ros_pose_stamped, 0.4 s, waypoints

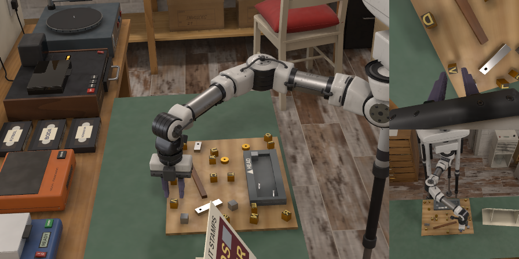R 841 -60 60, -1 -1 -100, -92 40 0, 31. Base. Camera 1080 1266 1150, -19 -81 -55, -96 26 -5
pose: {position: {x: 0.8408, y: -0.0596, z: 0.0604}, orientation: {x: 0.550, y: -0.835, z: 0.000, w: 0.004}}
gripper: {position: 0.0314}
base: {forward: 0.0000, left: 0.0000, turn_left: 0.000}

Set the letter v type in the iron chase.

pose: {position: {x: 0.8404, y: -0.0597, z: 0.0577}, orientation: {x: 0.552, y: -0.834, z: 0.000, w: 0.004}}
base: {forward: 0.0002, left: -0.0004, turn_left: 0.000}
